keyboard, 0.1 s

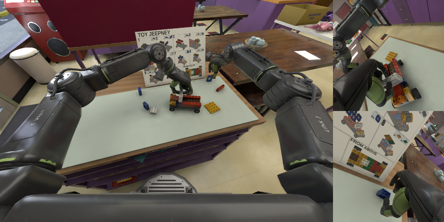R 285 426 623, 1 100 -1, -3 1 100, 22, tips 17 21 107, 17 73 107, 6 43 74, -10 40 66, -21 39 59. L 73 385 406, 5 100 2, -100 5 4, 3, tips 18 -33 106, 19 -59 108, 7 -44 63, -10 -43 56, -22 -42 51. Base. Head 0 52. Camera 478, 0 79 61, 100 0 0

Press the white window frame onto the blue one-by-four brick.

L> d1 f1 x3
